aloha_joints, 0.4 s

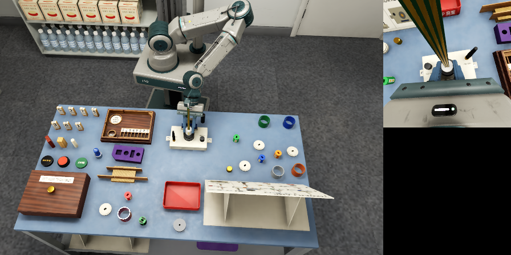R joints 73 -68 100 142 119 41 -60, 425 223 87, 61 6 -79, 10 -99 0, 26. Torso joints 469. Base. Camera 1119 402 1234, -52 -12 -84, -23 97 0
[1.281, -1.183, 1.741, 2.481, 2.073, 0.712, -1.051, 0.24, 0.469, 0.000, 0.000, 0.000]

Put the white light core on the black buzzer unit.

[1.282, -1.189, 1.745, 2.481, 2.080, 0.714, -1.052, 0.36, 0.469, 0.000, 0.000, 0.000]
